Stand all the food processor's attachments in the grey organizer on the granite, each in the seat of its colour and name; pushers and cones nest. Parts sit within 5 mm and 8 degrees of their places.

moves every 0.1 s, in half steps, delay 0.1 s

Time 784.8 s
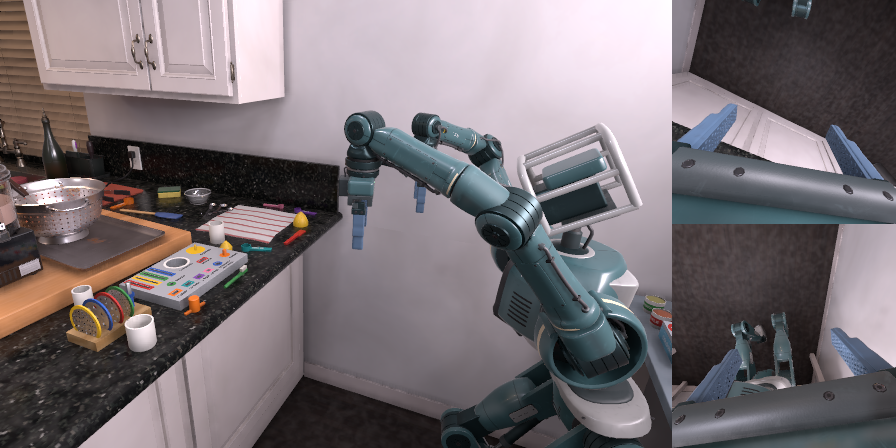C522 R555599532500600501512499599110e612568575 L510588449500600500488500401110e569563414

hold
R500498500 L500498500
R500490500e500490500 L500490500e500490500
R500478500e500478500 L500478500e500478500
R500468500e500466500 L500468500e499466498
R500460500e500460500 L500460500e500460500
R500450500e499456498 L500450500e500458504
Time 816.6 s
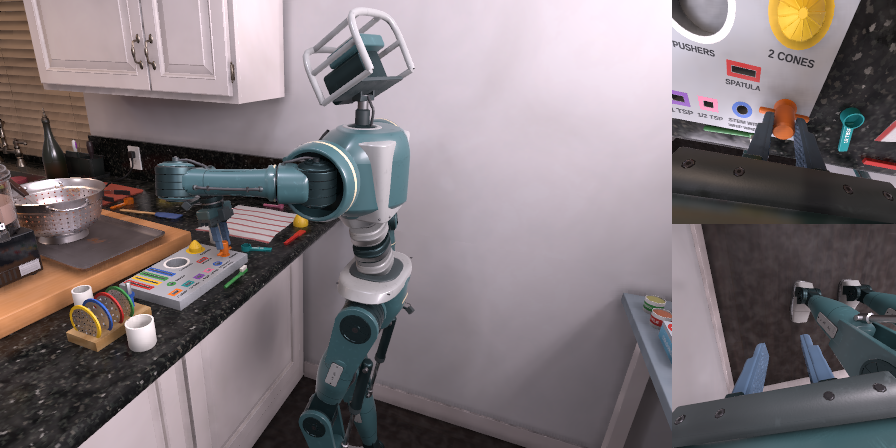C522 R554767601497596472484472405040e543640611 L412641546518598492538500592025e408570478

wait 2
L500500500
hold
L500500500500498500512
hold
L500500500500500500500
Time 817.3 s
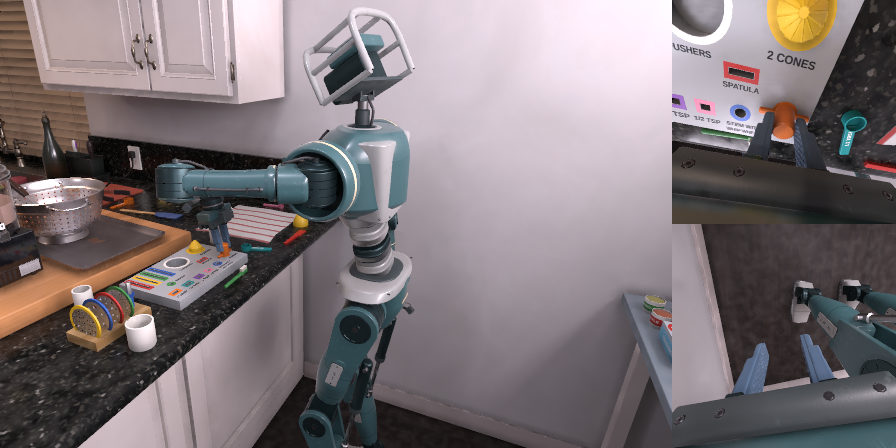C522 R554767601497596472484472405040e543640611 L412643546518598492538501593026e408570479

hold
L500498500
L498486501
L495470503
L491458505
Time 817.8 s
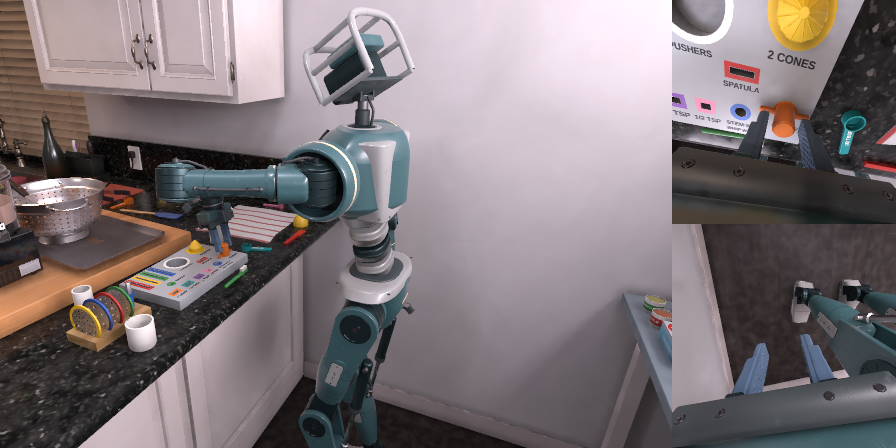C522 R554767601497596472484472405040e543640611 L412642546518598492538501593037e408570479

L491454505
L495468503
hold
hold
hold
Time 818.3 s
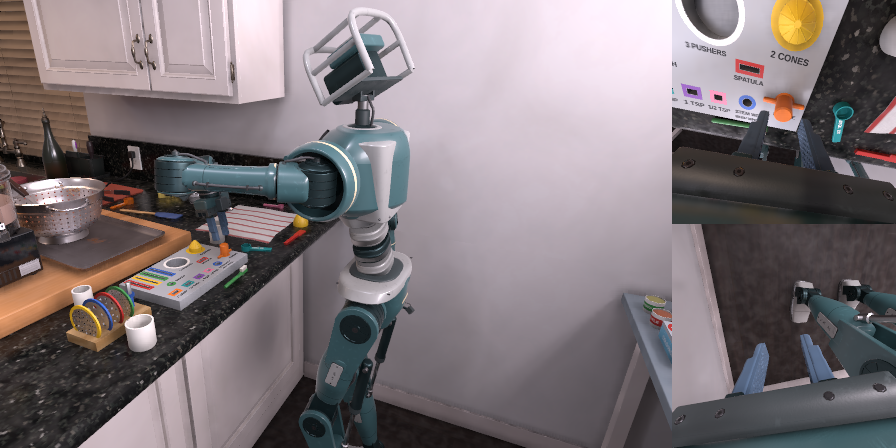C522 R554767601497596472484472405040e543640611 L410633547518598492538500593037e408566478

L494474492500500500479
L487446480501500502500
L474440450503500505500
L463454424503500505500
L453468407503500505500
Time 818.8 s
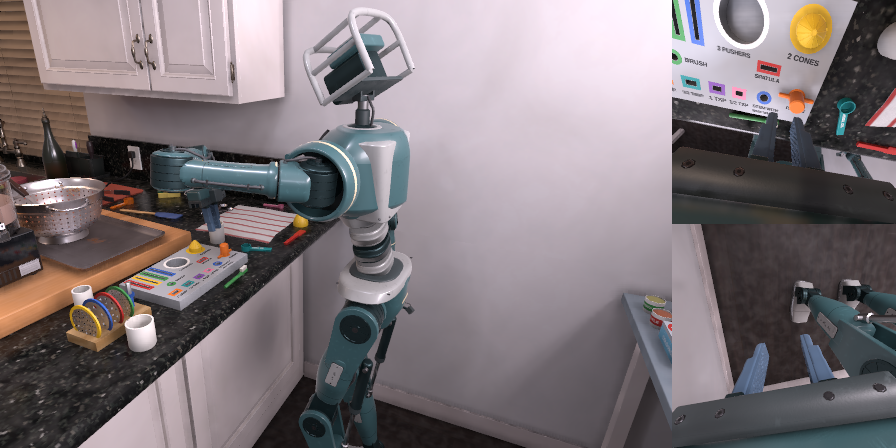C522 R554767601497596472484472405040e543640611 L406624540516599493538500593016e409562472

L449480400503502505500e521486409
L448488399501502506500
L447492397501500506500
L447496397502500504500
L447496397503500505500
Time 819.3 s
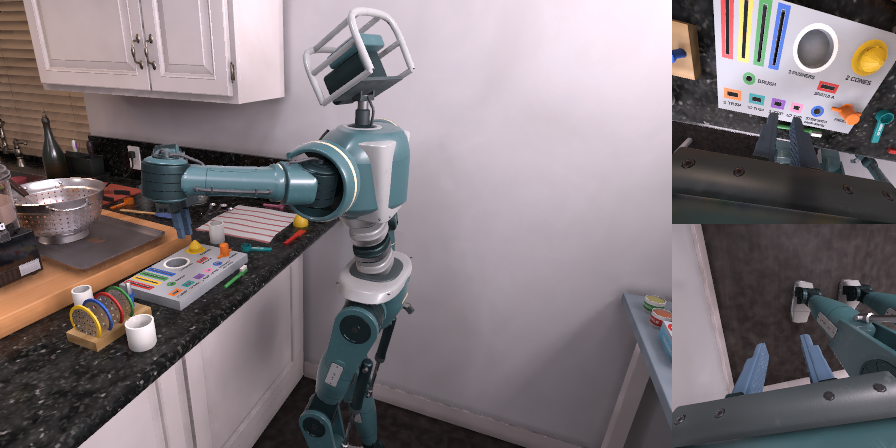C522 R554767601497596472484472405040e543640611 L393619513511599496538500592016e414560449

L447498397501500506500
L448500399501500506500
L447502397503500505500
L447502397503500505500e534504453
L448504399501500506500e530502462
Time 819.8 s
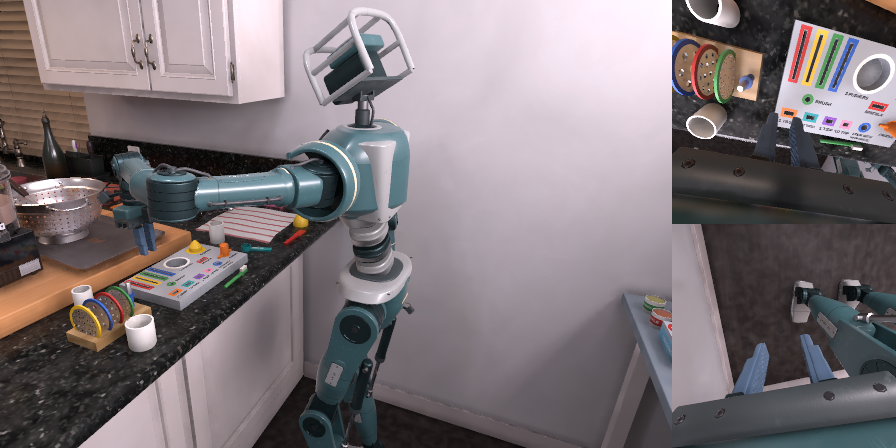C522 R554767601497596472484472405040e543640611 L380619486506600498538499592016e424563432

L450506402501500506500
L453512409501500506500
L460518422501500506500
L471526443501500506500
L481530467
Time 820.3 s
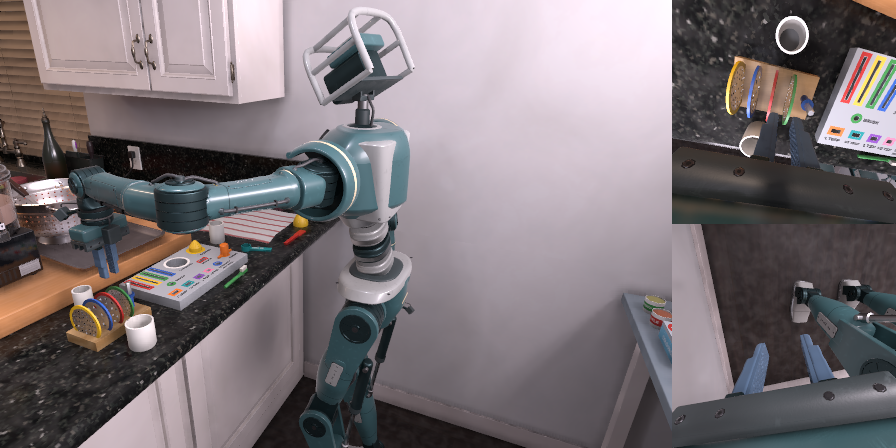C522 R554767601497596472484472405040e543640611 L368622462501600500538500592016e430564424

L490520485
hold
L500500500
hold
L500504500
L502518499
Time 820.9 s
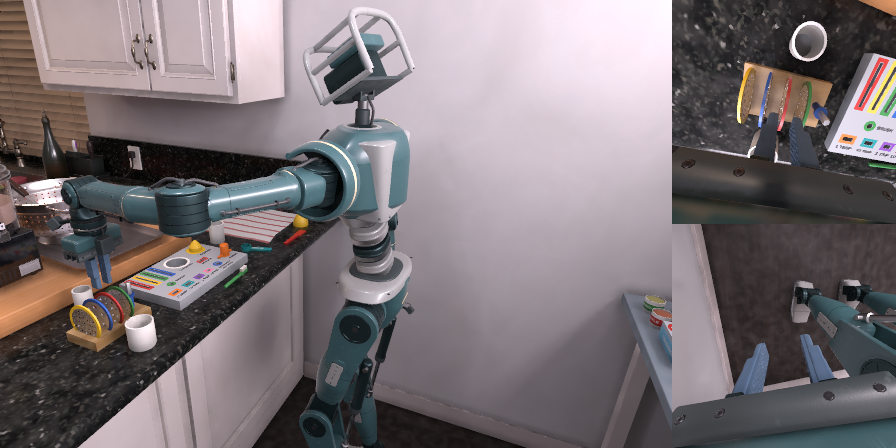C522 R554767601497596472484472405040e543640611 L366626459500600500538500592016e431566423

L504532500501502502500
L506540499
L502540499
L500534500
L500522500
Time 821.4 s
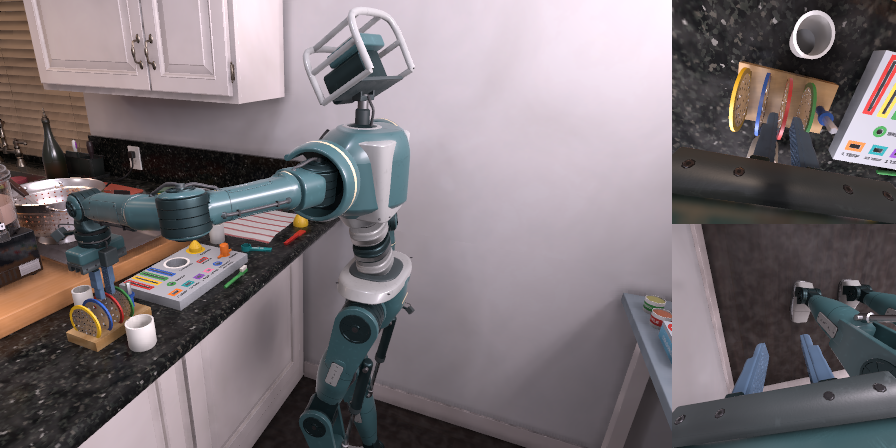C522 R554767601497596472484472405040e543640611 L367634459500600500539500592016e431568422

L500512500
hold
hold
L500500500500500500484
hold
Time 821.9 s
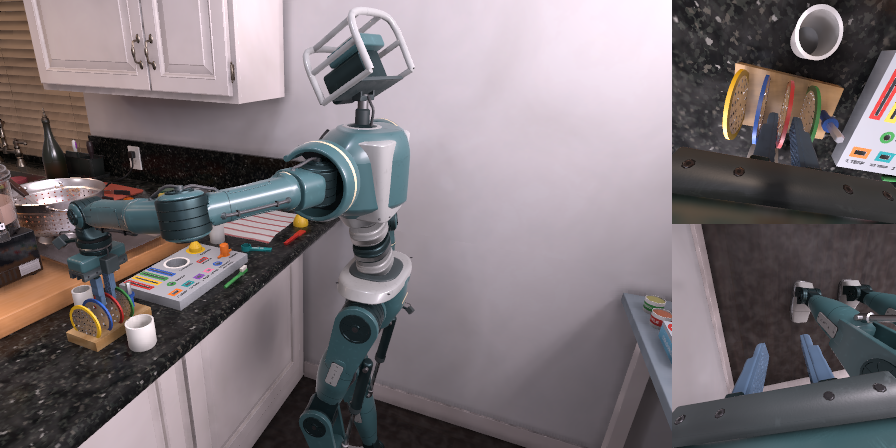C522 R554767601497596472484472405040e543640611 L367637459500600500539500592016e431568423

hold
hold
hold
hold
L500482500
L500462500
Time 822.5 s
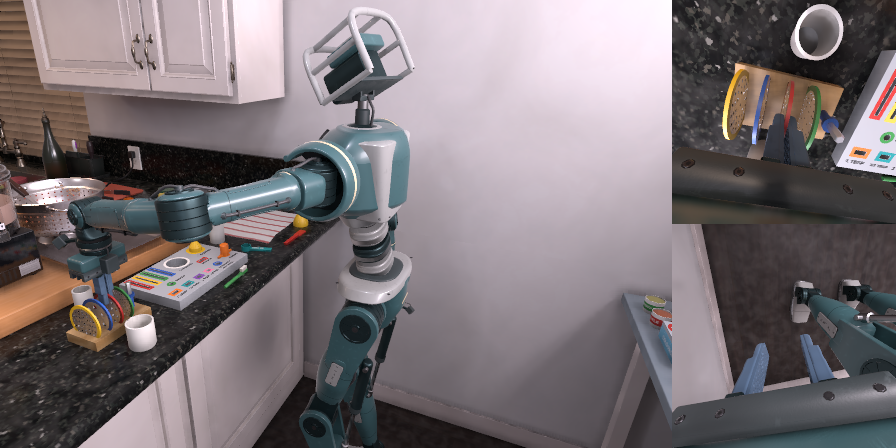C522 R554767601497596472484472405040e543640611 L367637459500600500539500592003e431568423

L501440502
L501426502
L500412504e501474502
L500408513
L499426546
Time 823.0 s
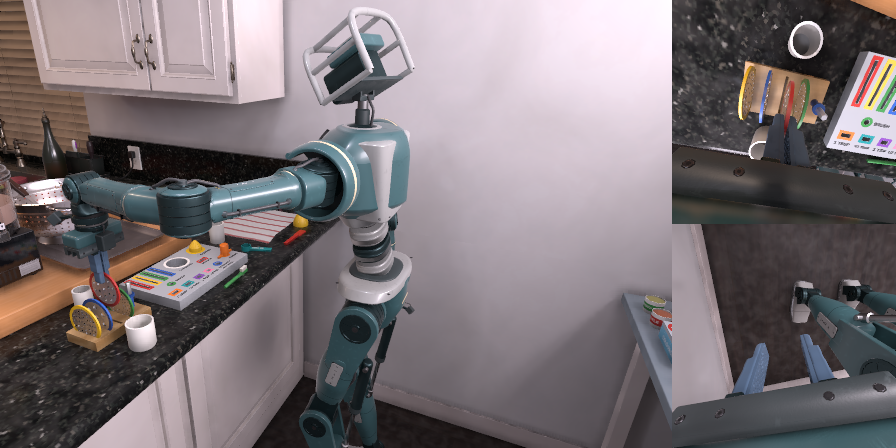C522 R554767601497596472484472405040e543640611 L367618460499600501539500592003e432563422

L499454577499498498500
L500478597
L501494603
L501508603
L501522598
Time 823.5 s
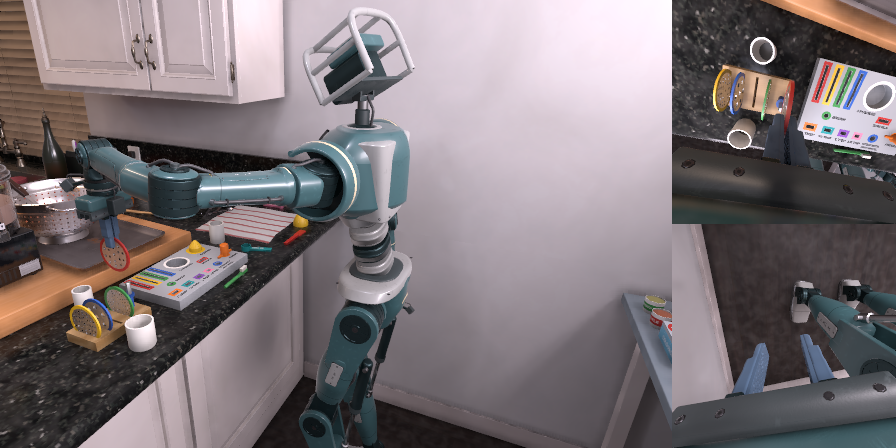C522 R554767601497596472484472405040e543640611 L367609479500600500538500592003e424560431

L501542580
L501558558e478510536
L499562530e488512520
L500556513501498502500
L501546502
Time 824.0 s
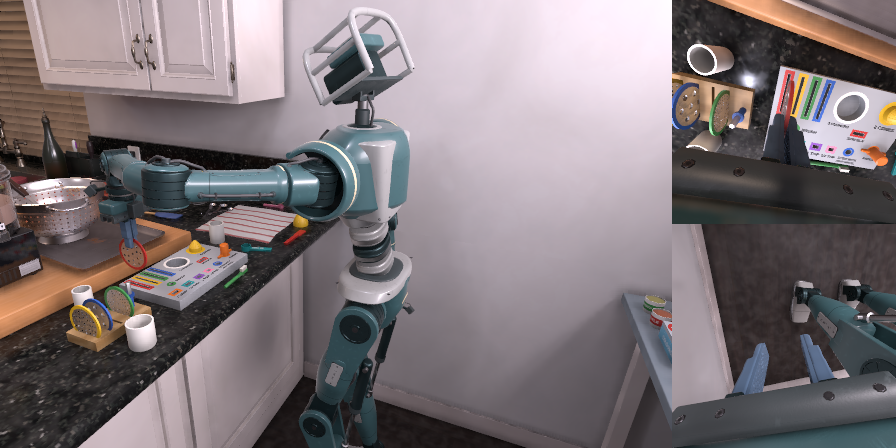C522 R554767601497596472484472405040e543640611 L367621497500600500538500592003e417562442

L500534500
L500518500
hold
hold
hold
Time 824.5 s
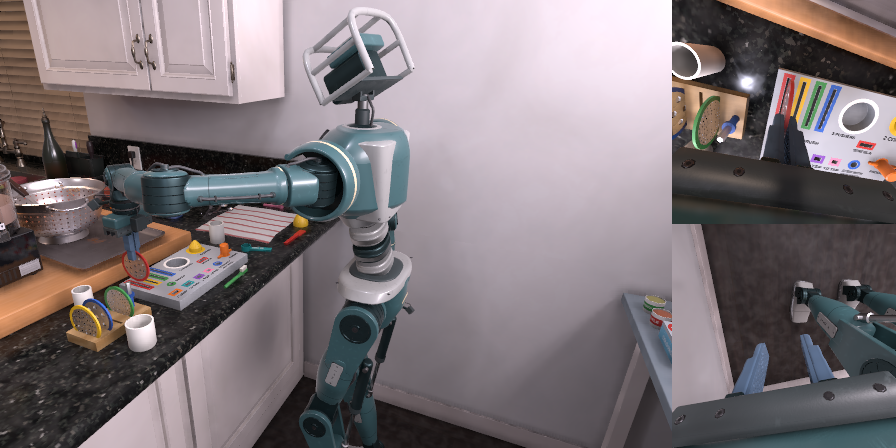C522 R554767601497596472484472405040e543640611 L367628498499600500537500593003e417564443

L501502497
L503504496
L503506496
L500506500
L500506500
L500504500
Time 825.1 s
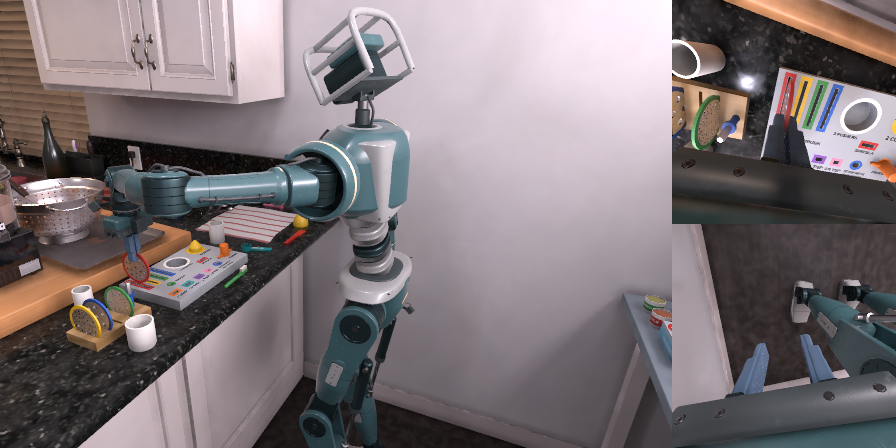C522 R554767601497596472484472405040e543640611 L367629497499600500537500593003e417565442

L500502500
hold
hold
L500502500
L500504500
L500504500
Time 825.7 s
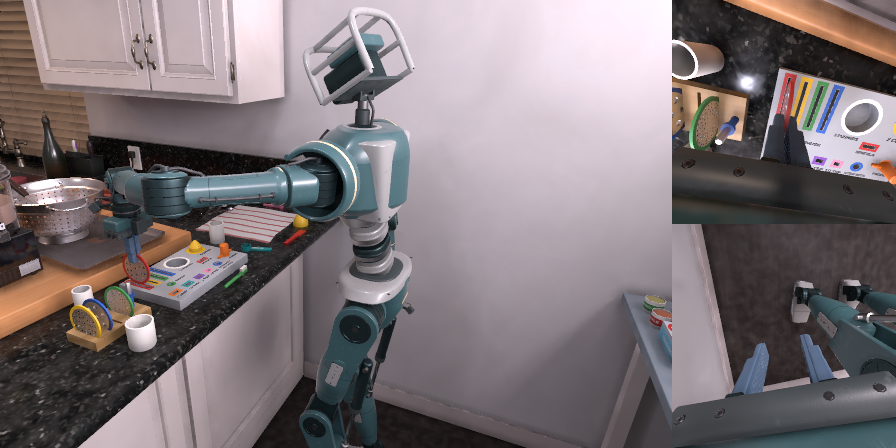C522 R554767601497596472484472405040e543640611 L367630497499600500537500593003e417565442

L500504500
L500506500
L500506500
L500508500
L500508500
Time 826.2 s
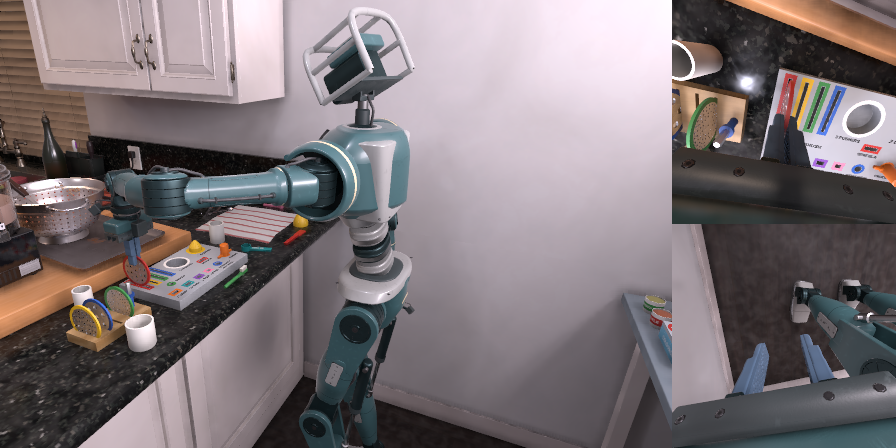C522 R554767601497596472484472405040e543640611 L367632497499600500538500593003e417566442

hold
hold
hold
L501506502
L501512502
L500516500
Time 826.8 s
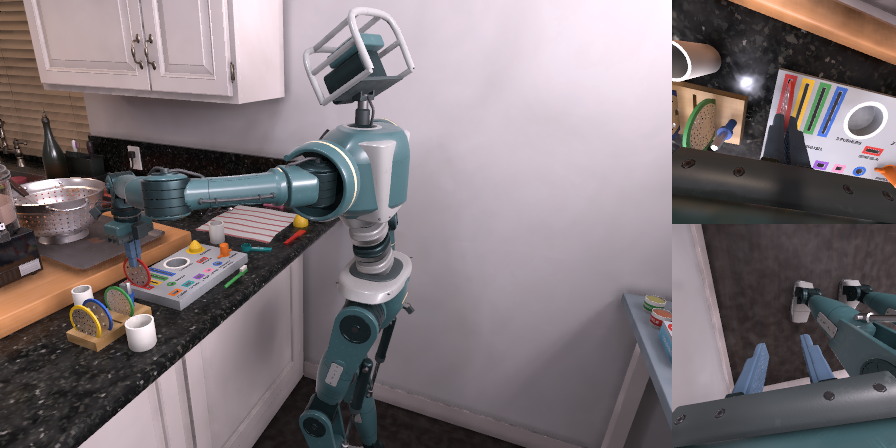C522 R554767601497596472484472405040e543640611 L367633497499600500538500593003e417566442

L500516500
L500512500
L500508500
hold
hold
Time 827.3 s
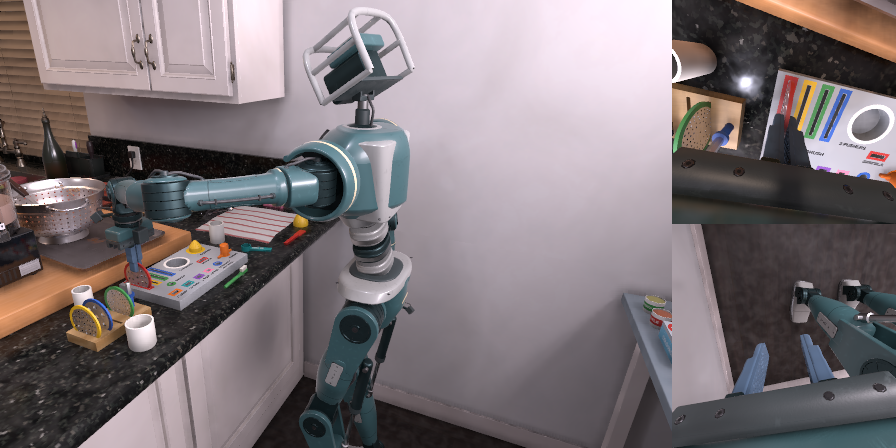C522 R554767601497596472484472405040e543640611 L367637497499600500538500593003e417568443

hold
L500500500500500500510
hold
hold
hold
L500492500
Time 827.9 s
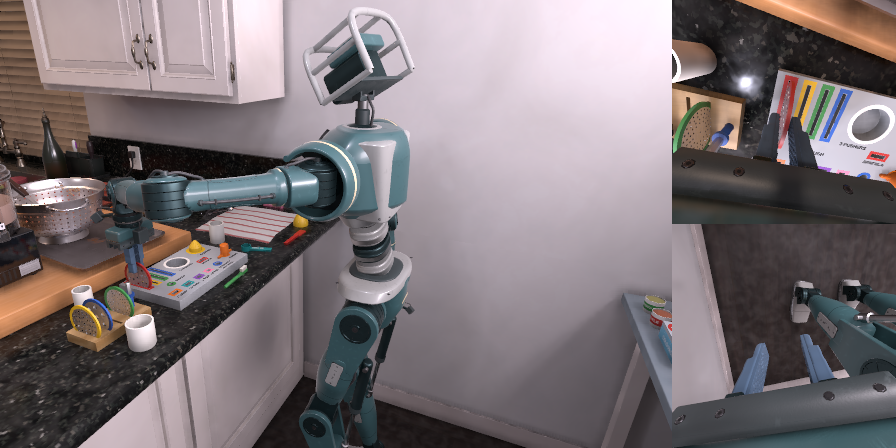C522 R554767601497596472484472405040e543640611 L367637497499600500538500593013e417568443

L500476500
L500458500
L500446500
L500456500
L500478500
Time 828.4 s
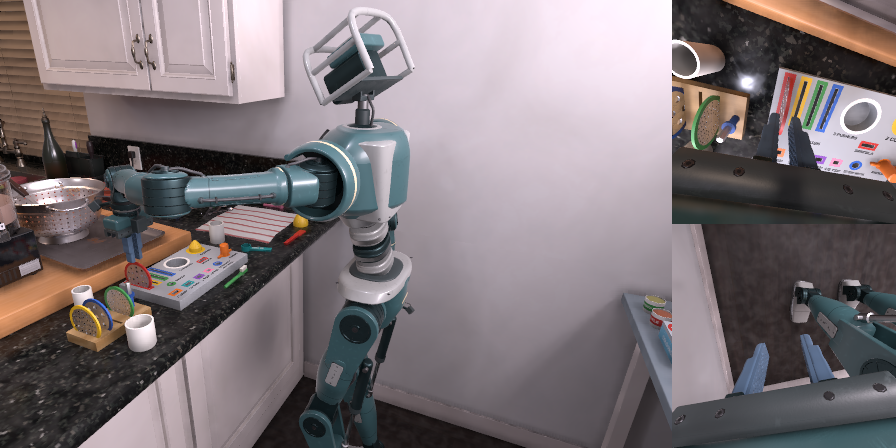C522 R554767601497596472484472405040e543640611 L367627497499600500538500593013e417564442

hold
L500500500
hold
L499488494500500500503
L501468484
L502460461500502500500
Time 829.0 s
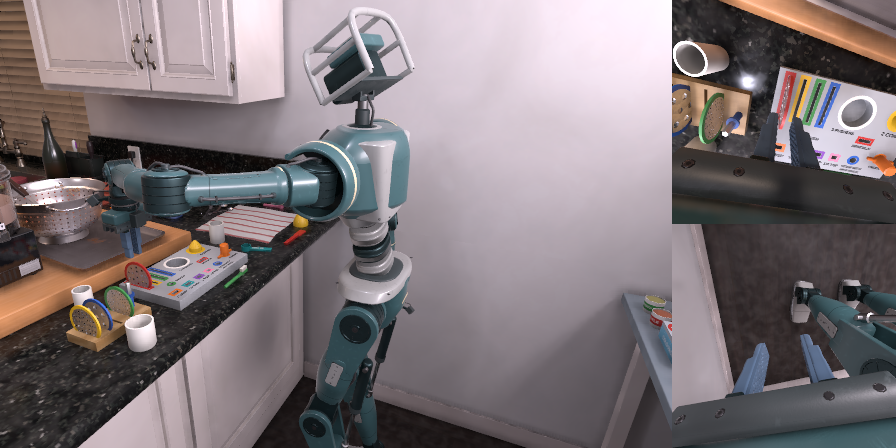C522 R554767601497596472484472405040e543640611 L367623496499600500538500593016e418563441

L506470432
L506486411
L504496403
L505506410
L505514423e534502460
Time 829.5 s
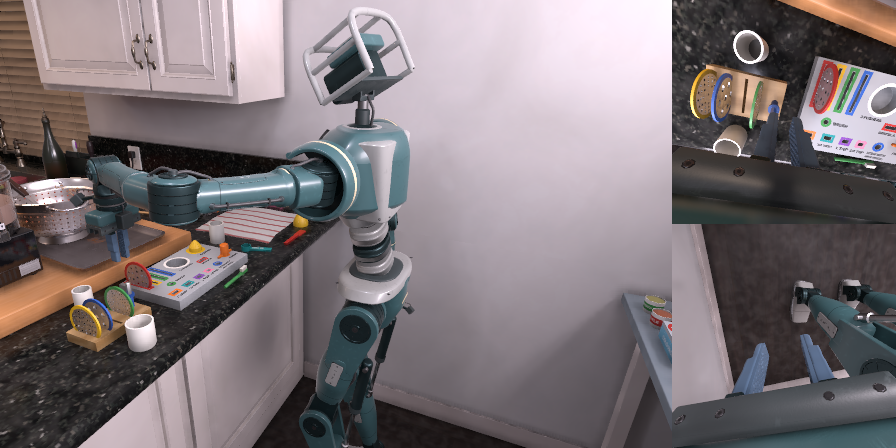C522 R554767601497596472484472405040e543640611 L369619474499600500538500592016e427564427

L505526444
L501534468
L501532484
hold
hold
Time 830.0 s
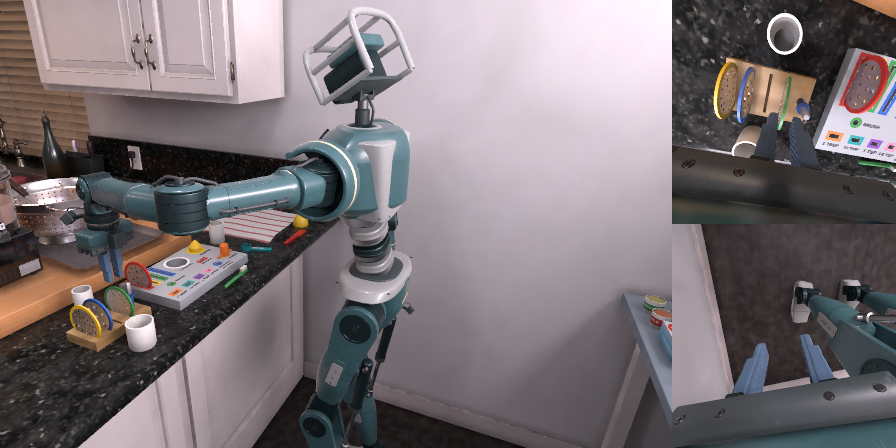C522 R554767601497596472484472405040e543640610 L369626466500600500538500592016e431565423

hold
L501516502500502500500
L503534501
L502542499
L500538500
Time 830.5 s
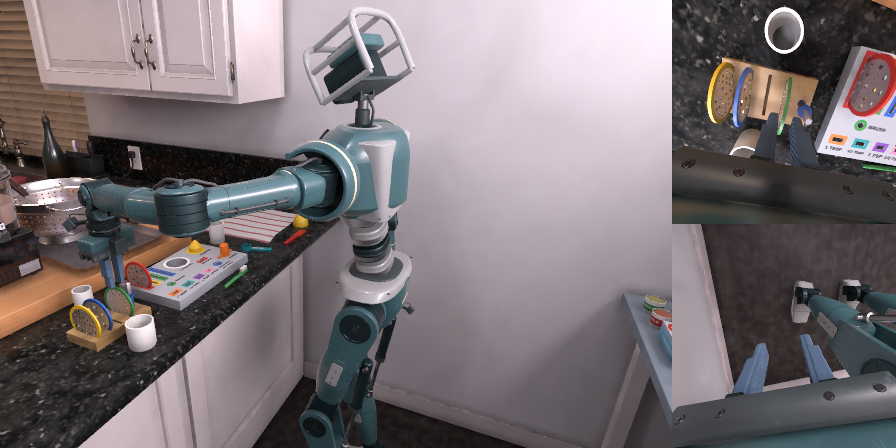C522 R554767601497596472484472405040e543640610 L370631466500600500539500592016e430567423

L500530500
L502524499
L500512500
hold
hold
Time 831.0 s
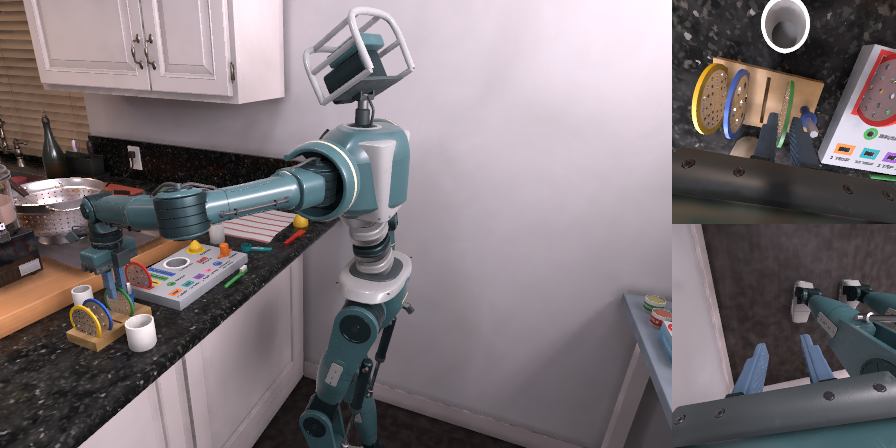C522 R554767601497596472484472405040e543640610 L370636466500600500539500592016e430568424

L500500500502500499484
hold
hold
hold
hold
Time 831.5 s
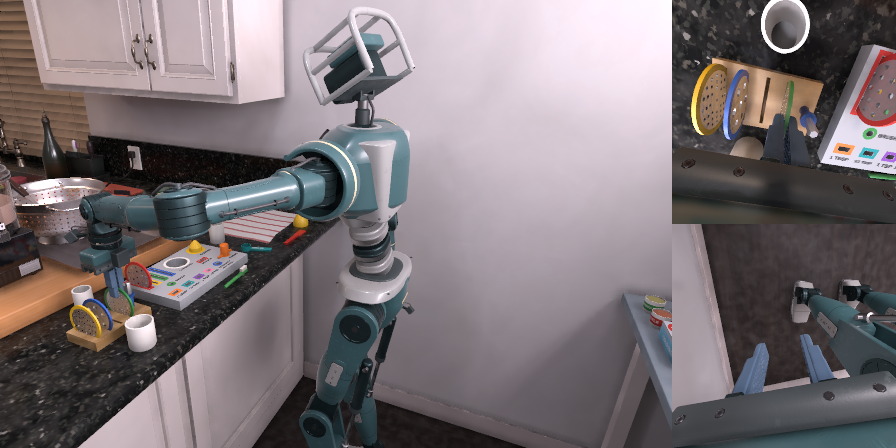C522 R554767601497596472484472405040e543640610 L370636466500600501539499592003e430568424

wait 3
L500482500
L500458500
L501434502
L501420502
L499408512
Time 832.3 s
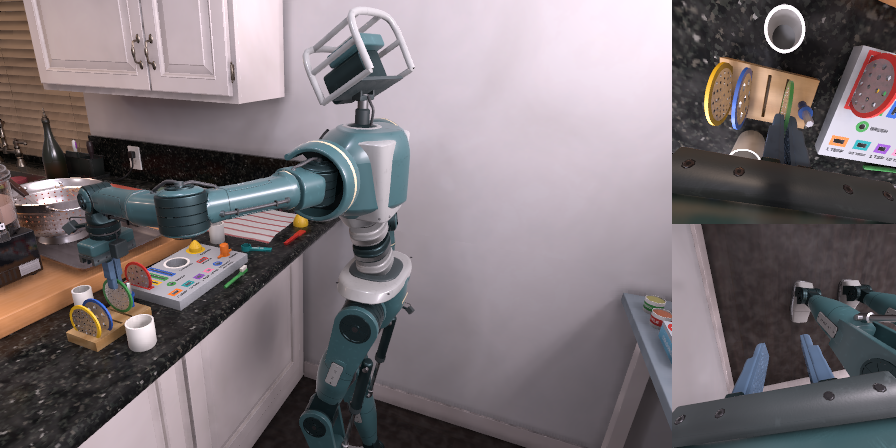C522 R554767601497596472484472405040e543640610 L370629466500600501539499592003e431566423

L501408529497500499500
L503432563e475472531
L504462592e465474545
L506484607e460480554
L507496611
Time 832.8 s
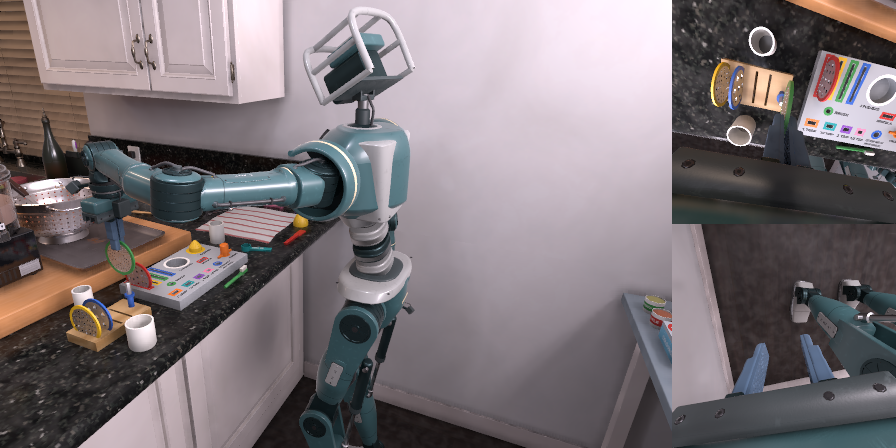C522 R554767601497596472484472405040e543640610 L370610478500600500539500592003e426560429

L507504611500498500500
L508514608
L505536589
L503558563
L501568533
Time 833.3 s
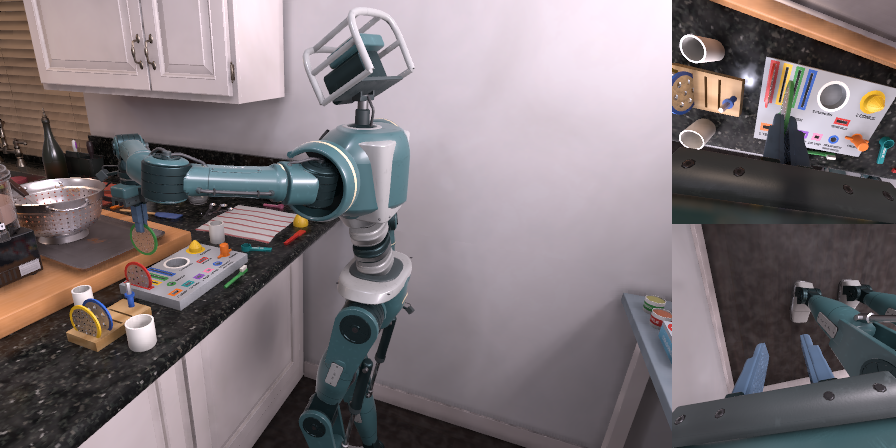C522 R554767601497596472484472405040e543640611 L372612506500600499538501592003e416559446

L501564511
L501552502
L500536500
L500518500
hold
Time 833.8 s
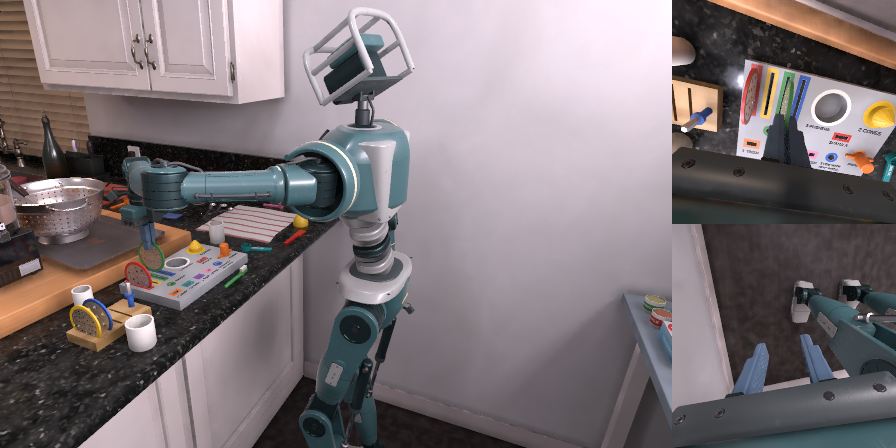C522 R554767601497596472484472405040e543640611 L372627510500600499538501592003e414565449

hold
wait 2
L499502498
L497506499
L498508501
L501508502
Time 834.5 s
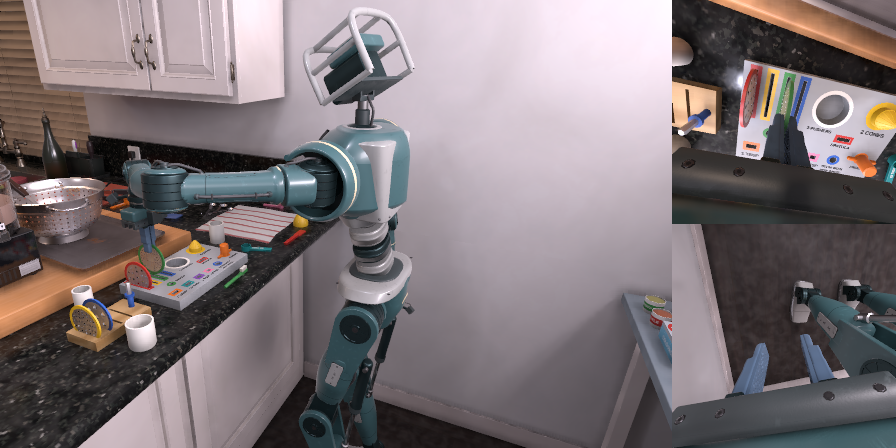C522 R554767601497596472484472405040e543640611 L372629510500600499538501592003e414565449

L500508500
L500508500
L500508500e499494503
L500506500e499494503
L500506500
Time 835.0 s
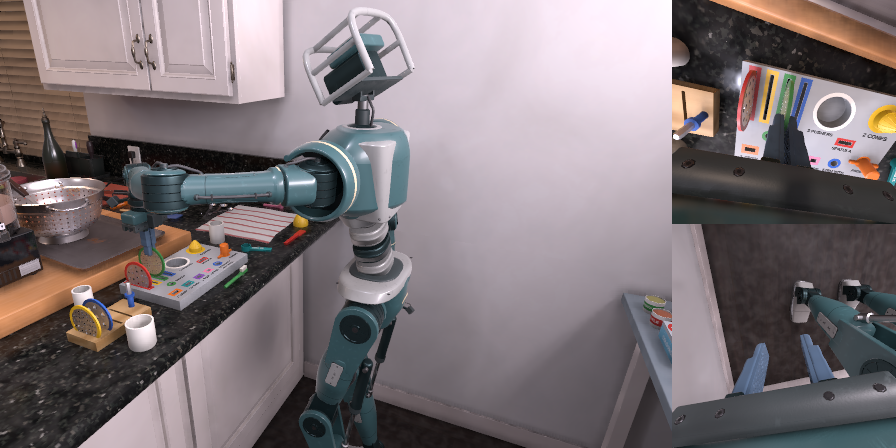C522 R554767601497596472484472405040e543640611 L372631510500600499538501592003e414565450

L500508500
hold
hold
hold
L500506500
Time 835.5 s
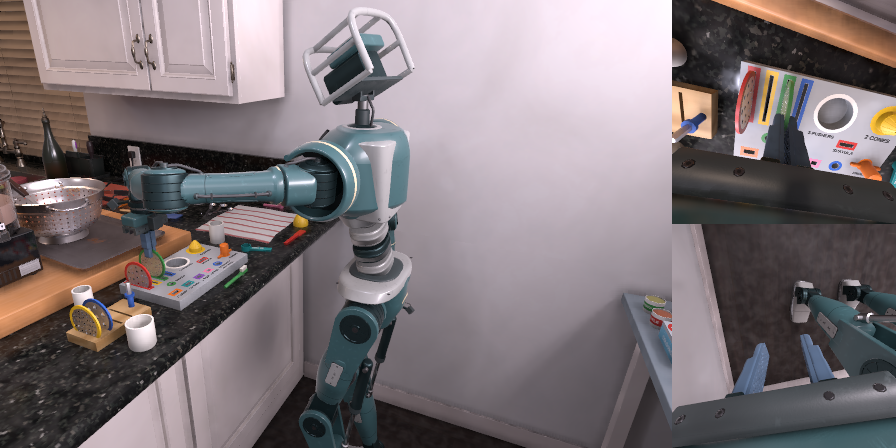C522 R554767601497596472484472405040e543640611 L372632510500600499538501592003e414565450

L500512500
L500516500
L500516500
L502512499
L500508500
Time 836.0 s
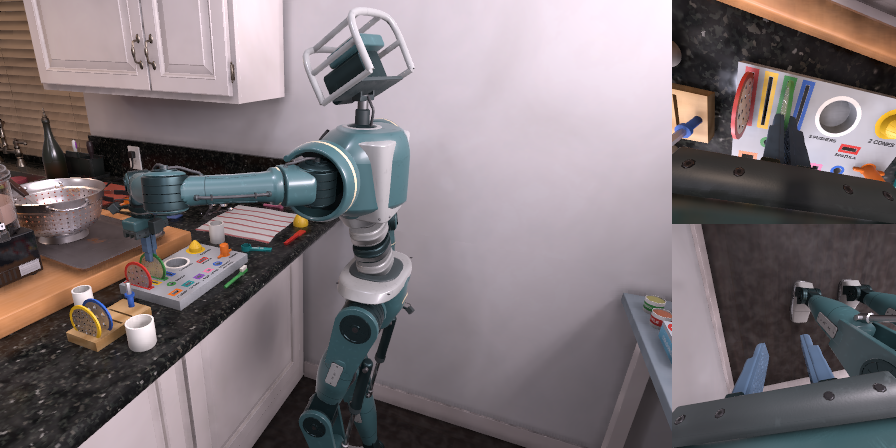C522 R554767601497596472484472405040e543640611 L372636510500600499538501592003e413567450

hold
hold
L500500500500500500510
hold
hold
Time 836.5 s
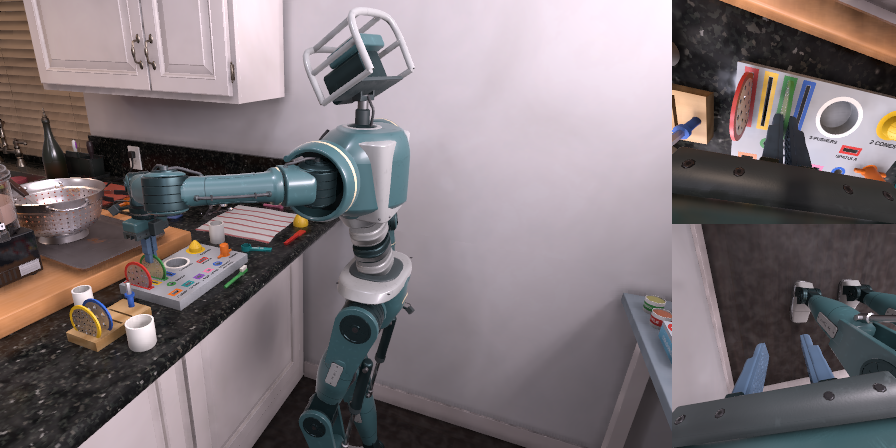C522 R554767601497596472484472405040e543640611 L372636510500600499538501592009e413567450

hold
L500498500
L500484500
L500466500
L500452500
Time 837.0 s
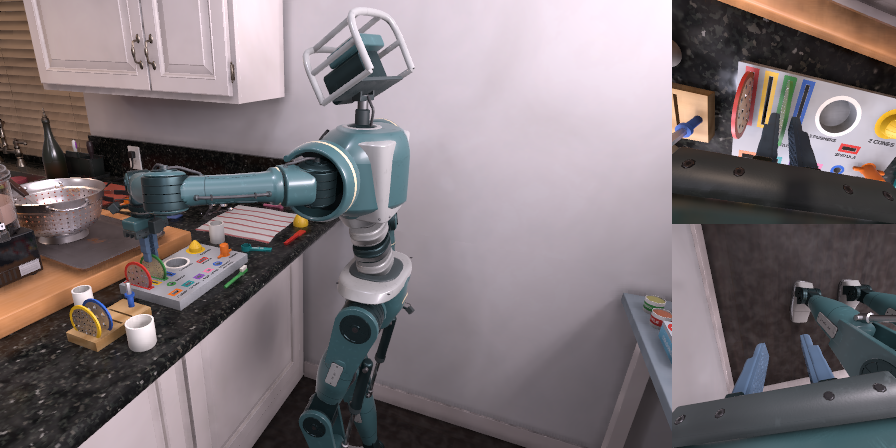C522 R554767601497596472484472405040e543640611 L372634510500600499538501592013e413567450

L500450500
L500466500
hold
hold
hold
L501478484500500500520
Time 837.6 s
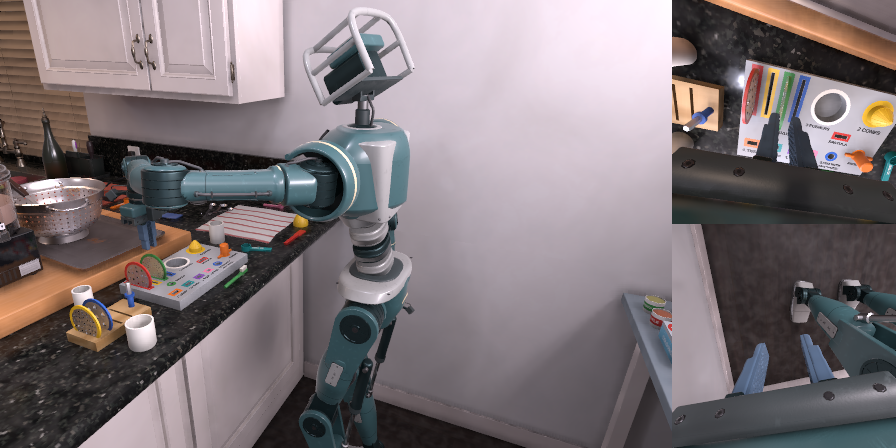C522 R554767601497596472484472405040e543640611 L372626510500600499538501592013e414563449

L500460464
L501462432
L502480407
L500494390
L500502390
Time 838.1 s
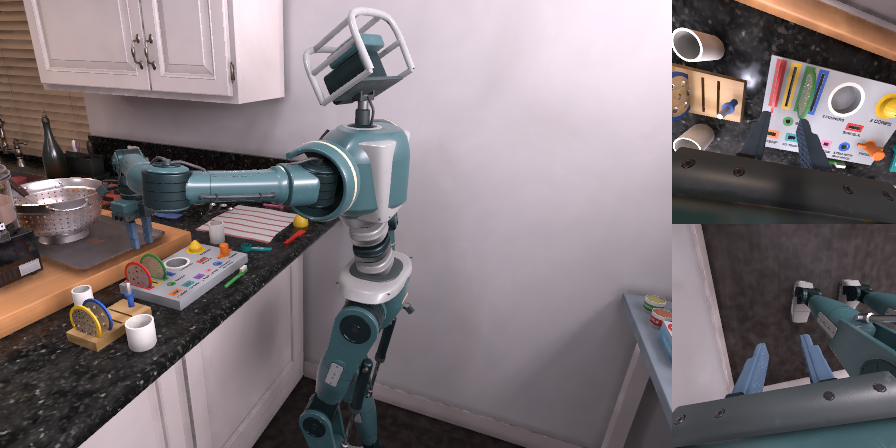C522 R554767601497596472484472405040e543640611 L372619497500600499538501592033e419562439

L502514402500500500500
L502526420
L501538450
L501542475500500500500
L500528491
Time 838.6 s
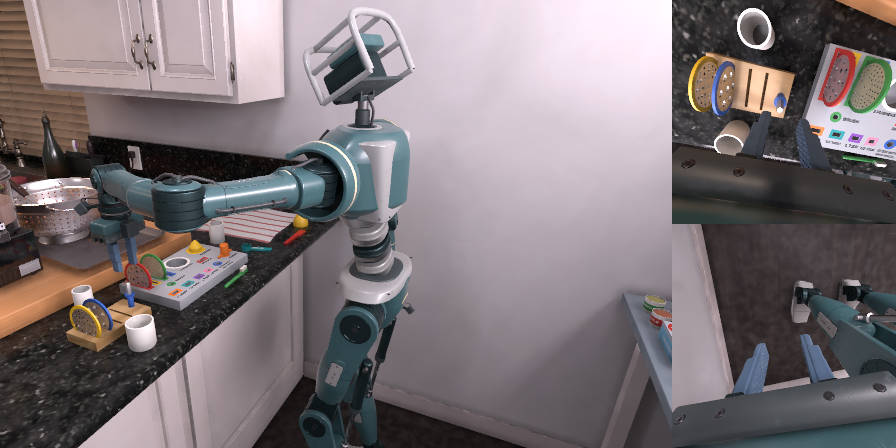C522 R554767601497596472484472405040e543640611 L373625474500600500538500592033e429566425

hold
L500500500
hold
L500504500e497492504
L499516503500498500500
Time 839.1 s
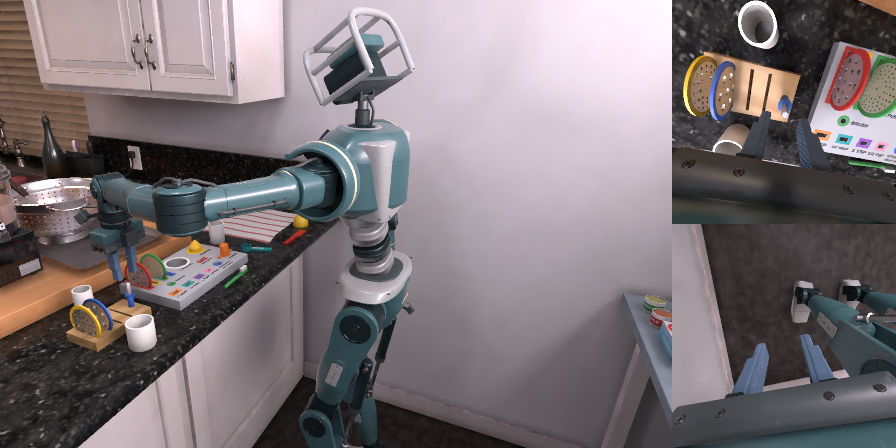C522 R554767601497596472484472405040e543640611 L373628473500600500538500592033e429566425

L499528503500494500500
L500536500
L500536500
L500530500
L501522502
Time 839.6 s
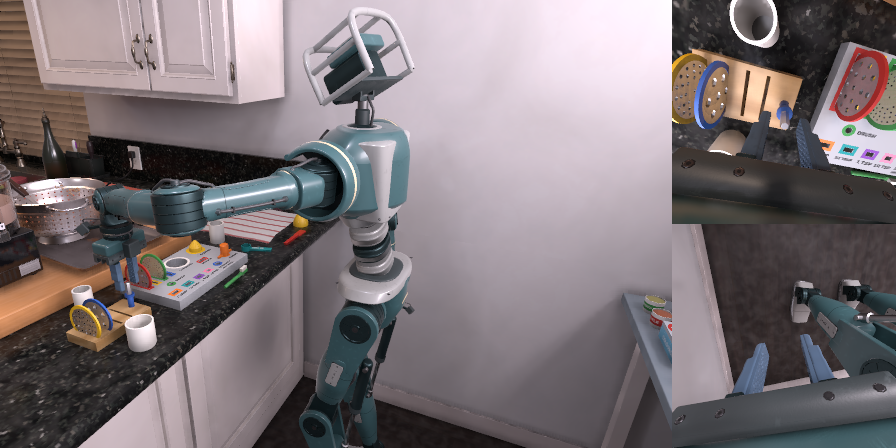C522 R554767601497596472484472405040e543640611 L372636473500600500536500593033e428567426

L500510500
hold
L500500500
L500500500500500500473
hold
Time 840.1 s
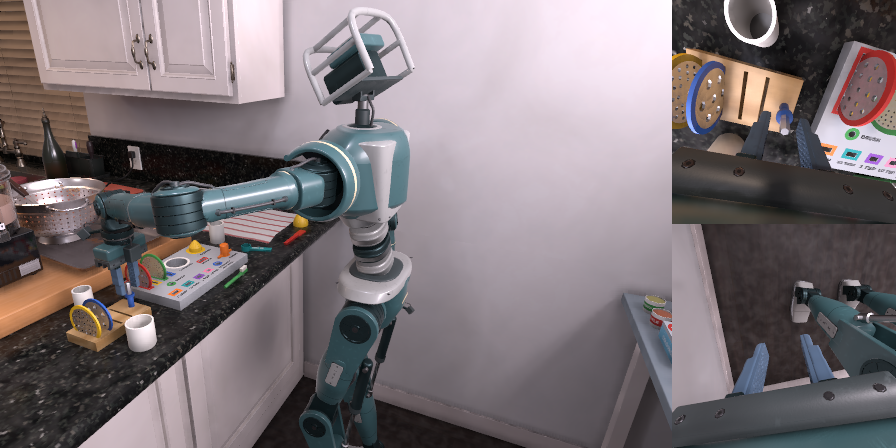C522 R554767601497596472484472405040e543640611 L372637474500600500536500593033e428568426

hold
hold
hold
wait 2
L501500502500500500496
hold
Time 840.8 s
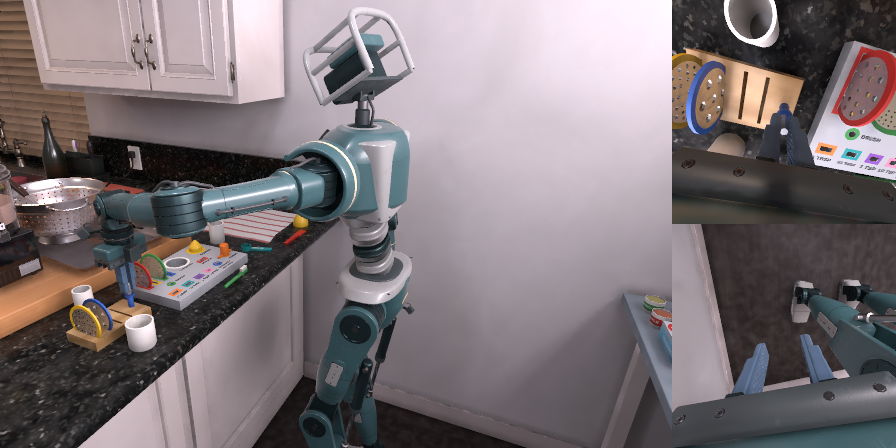C522 R554767601497596472484472405040e543640611 L372637473500600500536500593010e428568426

L500500500
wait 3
L500482500
L500460500
L503440505
L508432512
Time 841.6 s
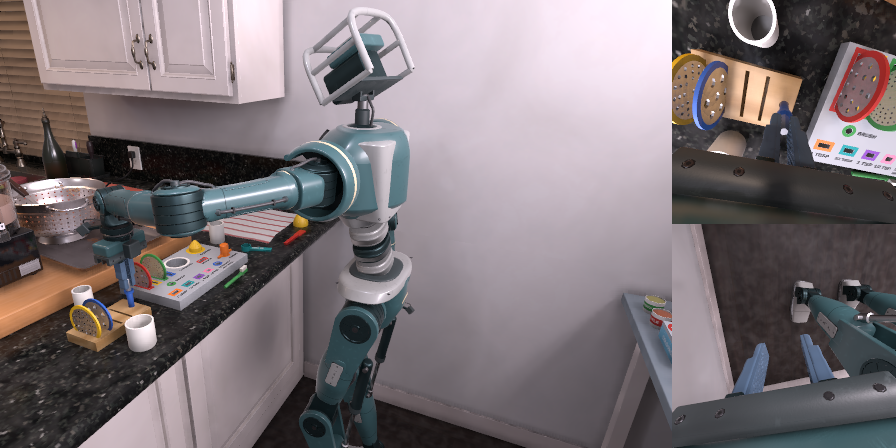C522 R554767601497596472484472405040e543640611 L372633474500600500536500593010e428567426

L525438536
L544452563
L555468582500502500500
L558482587e480484526
L558492587
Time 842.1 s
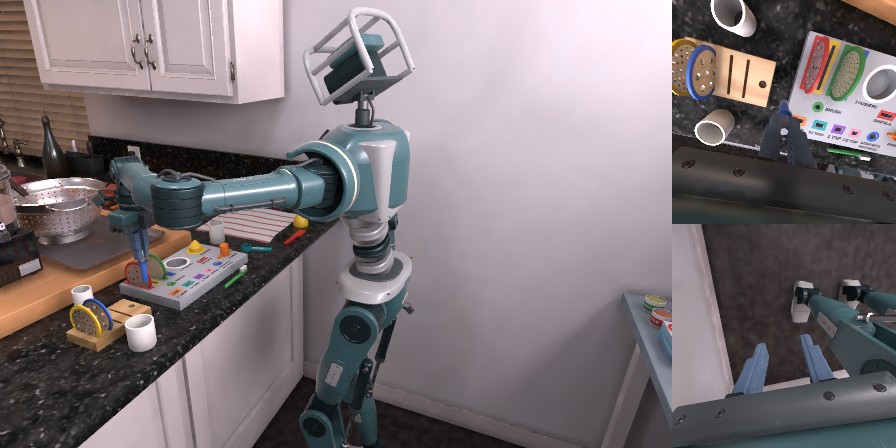C522 R554767601497596472484472405040e543640611 L382619488499600500536501593010e426563429

L561496588499500498500
L561498588499502498500
L561500588
L560504586e467490559
L558506587e468488566
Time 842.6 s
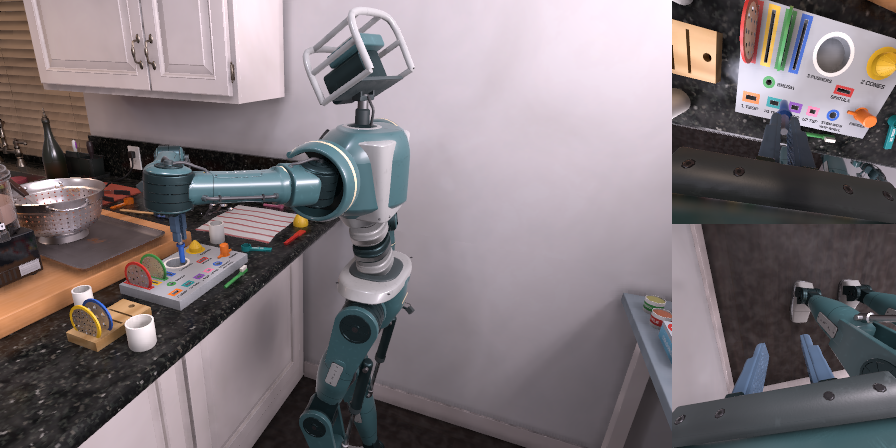C522 R554767601497596472484472405040e543640611 L396618509499600499537501593010e419561439

L555510582e470492569
L551516573e475498565
L536528553500502500500
L524538535
L511538517
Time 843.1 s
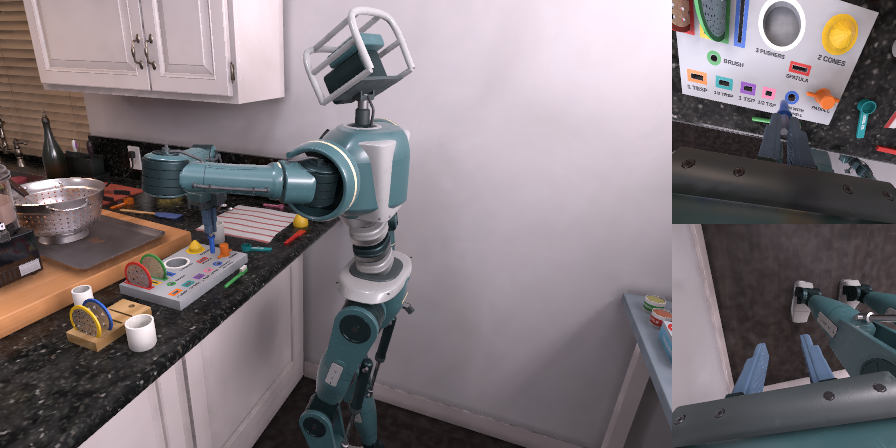C522 R554767601497596472484472405040e543640610 L409622529499600499538501593010e412559455

L503532505
L500518500
hold
hold
L498502501
